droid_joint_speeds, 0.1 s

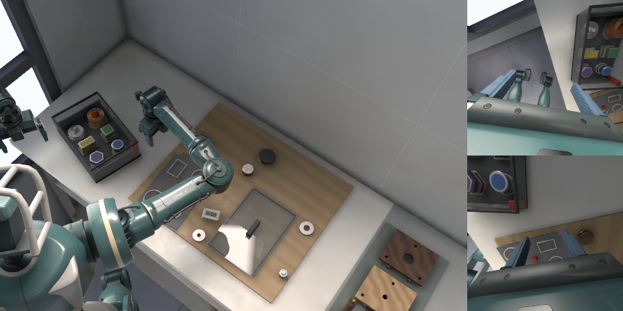R joints 66 79 -59 103 88 -96 -10, 414 -431 928, 4 2 -100, 53 -84 0, 62. L joints 108 5 -91 75 -73 95 -109, 463 -42 1028, 0 0 -100, 0 -100 0, 110. Torso joints 337. Base. Camera -528 -288 2386, 46 -21 -86, -36 -93 3

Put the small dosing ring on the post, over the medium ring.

[-0.23, 0.79, -0.05, 0.25, 0.29, 0.36, -0.43, 0.43, 0.00, 0.00, 0.00, -0.01, 0.00, 0.00, -0.01, 0.00, 0.000, 0.000, 0.000, 0.00]
